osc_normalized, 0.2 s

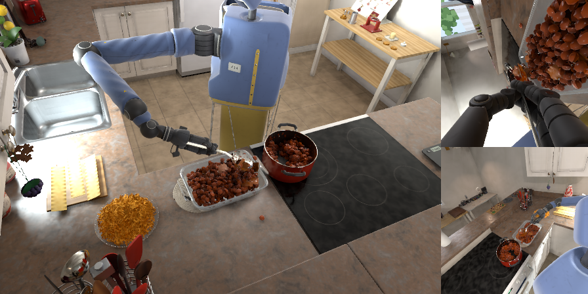R 657 -51 197, -17 93 -34, -35 -38 -86, 0, tips 0 3 173, 15 1 177, -15 4 177. Base. Camera 1519 129 1093, -69 -12 -71, -21 98 4

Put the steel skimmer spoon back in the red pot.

[-0.116, 0.052, 0.184, 0.011, 0.000, -0.014, 1.00, 0.000, 0.000, 0.000, 0.000, 0.000, 0.000, 0.000, 0.000, 0.000, 0.000, 0.000, 0.000]
